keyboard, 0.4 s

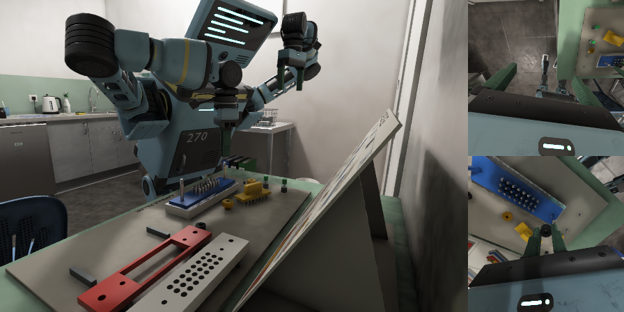R -22 149 701, 1 100 -1, -25 1 97, 21. L 204 -40 940, 0 100 0, -71 0 -70, 110. Base. Camera 282, 0 23 97, 100 -2 0

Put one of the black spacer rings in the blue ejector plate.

R> a3 r4 w14 x21
